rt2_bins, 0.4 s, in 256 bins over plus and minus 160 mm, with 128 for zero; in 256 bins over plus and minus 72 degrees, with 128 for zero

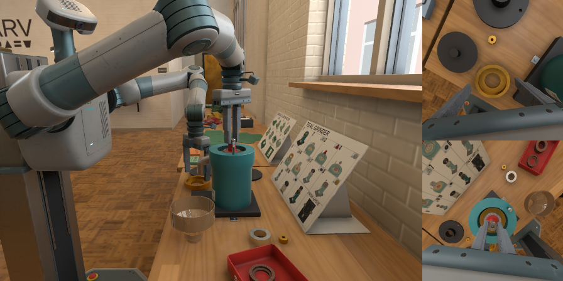R 571 8 246, 0 0 -100, -80 -60 0, 24. L 437 185 55, 0 0 -100, 65 -76 0, 126. Base. Camera 508 -823 449, -1 97 -24, 100 0 -2

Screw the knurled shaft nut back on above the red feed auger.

0 128 128 128 129 128 147 187 128 128 128 128 128 128 4 128 128 128
